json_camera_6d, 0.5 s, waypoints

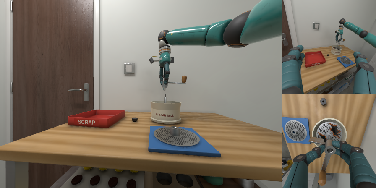R 127 -63 500, 0 100 0, 1 0 100, 16, tips 0 -17 144, 12 16 146, -12 18 146. L -308 -178 145, 59 7 81, 81 -8 -58, 126, tips 0 75 145, 12 -74 147, -12 -74 147. Base. Head -25 0. Camera 141, 0 -100 0
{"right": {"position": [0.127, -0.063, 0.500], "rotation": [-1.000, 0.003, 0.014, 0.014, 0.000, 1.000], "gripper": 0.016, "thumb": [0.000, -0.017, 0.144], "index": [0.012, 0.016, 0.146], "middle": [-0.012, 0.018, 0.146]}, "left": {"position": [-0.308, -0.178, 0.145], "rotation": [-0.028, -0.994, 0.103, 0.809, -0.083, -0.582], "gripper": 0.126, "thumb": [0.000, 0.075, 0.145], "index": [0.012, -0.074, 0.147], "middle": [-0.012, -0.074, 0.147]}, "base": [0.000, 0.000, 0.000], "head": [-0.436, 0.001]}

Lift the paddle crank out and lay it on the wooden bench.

{"right": {"position": [0.181, -0.054, 0.475], "rotation": [-0.986, -0.116, 0.123, 0.133, -0.080, 0.988], "gripper": 0.002, "thumb": [0.000, 0.013, 0.127], "index": [0.012, -0.009, 0.134], "middle": [-0.012, -0.010, 0.133]}, "left": {"position": [-0.308, -0.178, 0.145], "rotation": [-0.028, -0.994, 0.104, 0.810, -0.084, -0.581], "gripper": 0.126, "thumb": [0.000, 0.075, 0.145], "index": [0.012, -0.074, 0.147], "middle": [-0.012, -0.074, 0.147]}, "base": [0.001, 0.000, 0.001], "head": [-0.436, 0.000]}
